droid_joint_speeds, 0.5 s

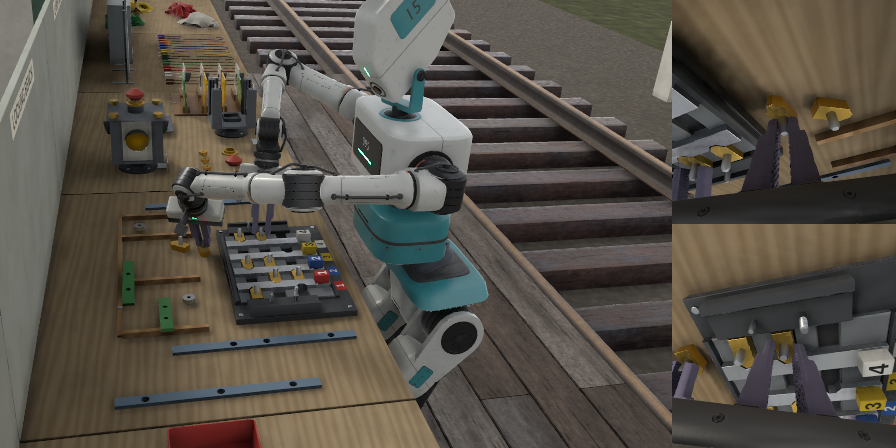R joints 112 48 -117 129 -87 56 9, 372 -115 49, 11 28 -96, -93 36 0, 22. L joints 93 3 -110 54 137 -63 108, 523 -101 35, -18 -52 -84, 95 -33 0, 11. Torso joints 281. Base. Camera 729 1620 953, -27 -85 -44, -96 27 7

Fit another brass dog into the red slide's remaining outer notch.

[0.00, 0.00, 0.00, 0.00, -0.01, 0.00, 0.00, 0.83, 0.12, -0.12, 0.14, -0.32, 0.08, -0.59, -0.45, 1.00, 0.003, 0.000, 0.000, 0.000]
